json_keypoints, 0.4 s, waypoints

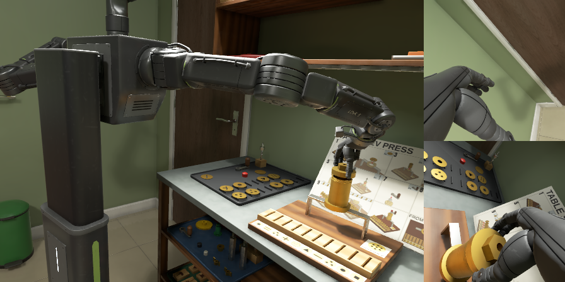R 389 -604 1044, 1 -2 -100, 82 57 -1, 58, tips 13 3 105, 20 73 105, 5 73 105, -8 35 47, -18 35 43. L 293 607 1242, 31 14 -94, -85 -40 -34, 81, tips 13 10 103, 18 -89 104, 3 -90 105, -11 -90 102, -24 -88 86. Base. Camera -476 -766 1304, 78 58 -24, 61 -79 6
{"right": {"points": [388.7, -602.0, 1163.6, 357.4, -626.2, 1043.9, 421.4, -582.1, 1043.4], "thumb": [12.9, 2.8, 104.8], "index": [20.0, 72.8, 105.2], "middle": [5.3, 73.4, 105.1], "ring": [-8.0, 35.1, 47.0], "little": [-18.2, 34.8, 43.2]}, "left": {"points": [256.5, 590.1, 1354.6, 250.6, 587.3, 1224.6, 336.4, 627.2, 1258.8], "thumb": [12.6, 10.4, 103.3], "index": [17.7, -89.1, 104.2], "middle": [3.3, -89.5, 105.2], "ring": [-10.5, -90.1, 102.1], "little": [-23.7, -87.9, 85.7]}, "base": [0.0, 0.0, 0.000]}

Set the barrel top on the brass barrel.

{"right": {"points": [390.1, -601.4, 1154.0, 365.1, -621.6, 1034.2, 416.5, -585.5, 1033.8], "thumb": [13.6, 27.1, 102.7], "index": [18.9, 61.3, 104.4], "middle": [5.2, 60.1, 103.0], "ring": [-8.1, 35.2, 46.7], "little": [-17.9, 34.8, 43.2]}, "left": {"points": [256.4, 590.3, 1354.6, 250.4, 587.4, 1224.6, 336.2, 627.3, 1258.7]}, "base": [-0.1, -0.2, 0.000]}
